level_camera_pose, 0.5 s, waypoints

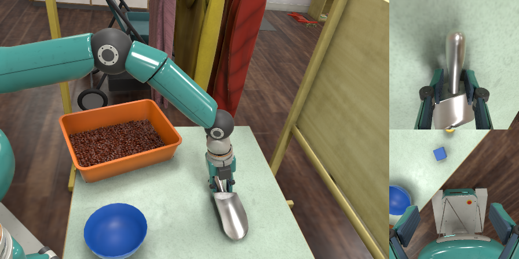R -159 404 133, 0 100 0, -60 0 -80, 96. L 163 662 569, 21 98 -1, 96 -21 18, 31. Camera 684, 8 62 78, 99 -13 0
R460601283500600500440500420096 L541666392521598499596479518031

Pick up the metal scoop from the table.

L541666392521598499596479518000
